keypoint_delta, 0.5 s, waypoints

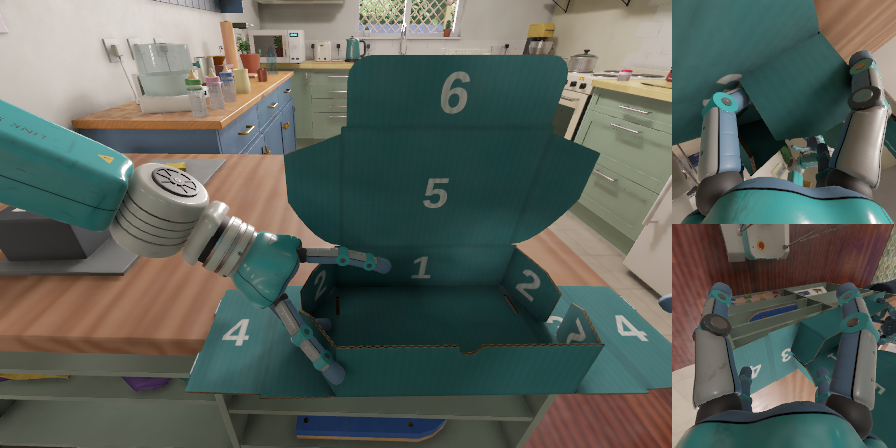R 335 224 138, -53 85 2, -57 -38 73, 126, tips 0 -73 123, 73 0 123, 0 73 123, -72 0 123. L 5 269 258, 81 59 0, -1 1 100, 126, tips 0 82 118, 36 0 123, 0 -89 114, -73 0 123. Base. Head 0 31. Camera 1152, 0 52 85, 100 0 0

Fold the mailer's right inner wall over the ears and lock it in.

R590621452378450516467385522t500500500i500500500m500500500r500500500 L499506499502498500502499500t499497501i517500500m500510506r500500500 B500500500 E500499
